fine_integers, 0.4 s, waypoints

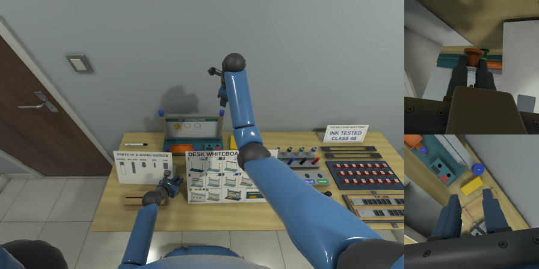R 719 -107 395, 29 0 -96, 84 -48 26, 33. L 479 119 68, 68 -38 -63, 50 86 3, 16. Base. Head 0 52. Camera 107 0 918, 62 0 -78, 0 -100 0
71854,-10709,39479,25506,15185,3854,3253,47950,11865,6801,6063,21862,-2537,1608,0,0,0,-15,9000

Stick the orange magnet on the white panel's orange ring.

71819,-10700,39508,25503,15184,3859,3253,46925,14939,14753,9230,21401,-226,859,0,3,-3,-4,9016
